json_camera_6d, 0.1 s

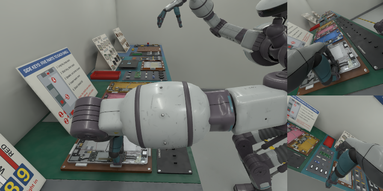R 182 -485 1291, 1 91 41, -100 -3 9, 119, tips 21 -14 152, 30 130 154, 6 130 155. L -80 202 627, 12 90 42, 5 42 -91, 5, tips 24 -38 133, 27 -74 136, 9 -54 81. Base. Camera 444, -1 -91 -41
{"right": {"position": [0.182, -0.485, 1.291], "rotation": [-0.099, 0.406, -0.909, -0.995, -0.034, 0.093], "gripper": 0.119, "thumb": [0.021, -0.014, 0.152], "index": [0.030, 0.130, 0.154], "middle": [0.006, 0.130, 0.155]}, "left": {"position": [-0.080, 0.202, 0.627], "rotation": [0.992, -0.128, -0.001, 0.053, 0.418, -0.907], "gripper": 0.005, "thumb": [0.024, -0.038, 0.133], "index": [0.027, -0.074, 0.136], "middle": [0.009, -0.054, 0.081]}, "base": [0.000, 0.000, 0.000]}

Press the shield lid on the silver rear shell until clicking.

{"right": {"position": [0.182, -0.485, 1.291], "rotation": [-0.099, 0.406, -0.909, -0.995, -0.034, 0.093], "gripper": 0.119, "thumb": [0.021, -0.014, 0.152], "index": [0.030, 0.130, 0.154], "middle": [0.006, 0.130, 0.155]}, "left": {"position": [-0.080, 0.202, 0.627], "rotation": [0.992, -0.127, -0.001, 0.053, 0.418, -0.907], "gripper": 0.011, "thumb": [0.024, -0.036, 0.133], "index": [0.026, -0.079, 0.136], "middle": [0.009, -0.054, 0.087]}, "base": [0.000, 0.000, 0.000]}
